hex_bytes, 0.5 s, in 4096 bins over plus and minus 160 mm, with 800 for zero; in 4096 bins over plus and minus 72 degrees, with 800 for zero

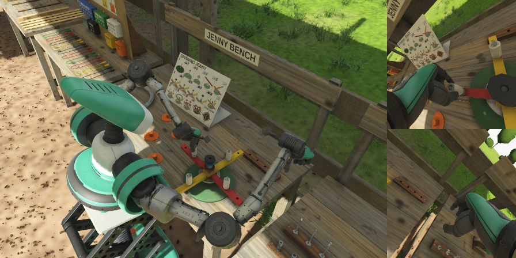R 367 800 683, 1 100 0, 73 0 69, 27, tips 15 18 125, 15 75 125, 6 44 74, -10 40 66, -22 39 60. L 8 945 918, -2 100 4, -39 3 -92, 11, tips 15 -27 124, 16 -61 125, 6 -45 63, -10 -43 56, -22 -42 50. Base. Camera 1081, 0 67 74, 100 0 0

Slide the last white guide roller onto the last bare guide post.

800800800800800800B838008008007FB80C7FE8007FD8148008008008008008007FE80687E800800800FFF800800800800800800800800800800800800800800800800800800
